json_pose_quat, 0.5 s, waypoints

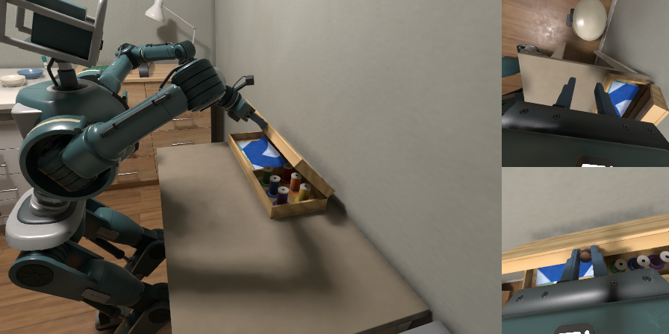R 559 17 994, 79 1 -61, 1 -100 1, 21. L 386 301 968, 17 0 -98, 98 0 17, 36. Base. Camera 230 -833 1354, 29 81 -51, 95 -30 5
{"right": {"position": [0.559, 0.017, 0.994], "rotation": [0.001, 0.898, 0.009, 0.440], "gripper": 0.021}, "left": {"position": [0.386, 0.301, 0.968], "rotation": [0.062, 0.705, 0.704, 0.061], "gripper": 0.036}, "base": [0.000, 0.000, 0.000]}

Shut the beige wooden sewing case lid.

{"right": {"position": [0.540, 0.018, 0.977], "rotation": [-0.002, 0.896, 0.007, 0.444], "gripper": 0.016}}
